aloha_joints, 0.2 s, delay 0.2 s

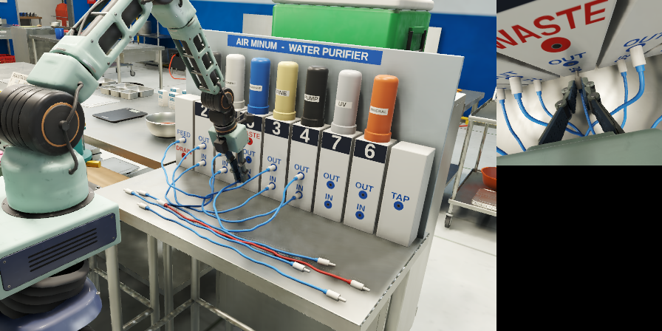R joints -9 46 -5 101 8 9 -3, 650 45 67, 42 1 -91, 2 -100 0, 13. Torso joints 439. Base. Camera -316 -682 563, 76 55 -36, 60 -80 5
[-0.151, 0.796, -0.085, 1.755, 0.138, 0.160, -0.047, 0.10, 0.439, 0.000, 0.000, 0.000]

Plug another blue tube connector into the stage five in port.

[-0.141, 0.810, -0.077, 1.727, 0.138, 0.166, -0.051, 0.00, 0.439, 0.000, 0.000, 0.000]
